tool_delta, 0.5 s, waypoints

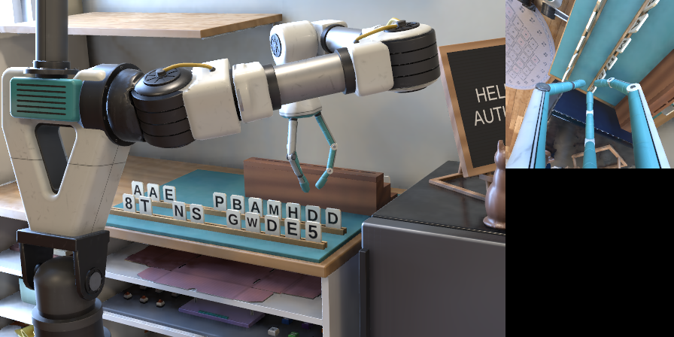R 95 496 1654, 9 99 -5, 52 -1 85, 21, tips 0 -17 200, 14 8 199, -15 9 200. Base. Camera 615, -1 27 96, 100 5 0

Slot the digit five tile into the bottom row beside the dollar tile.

R466443547500500500499t500500500i500500500m500499500 B500500500
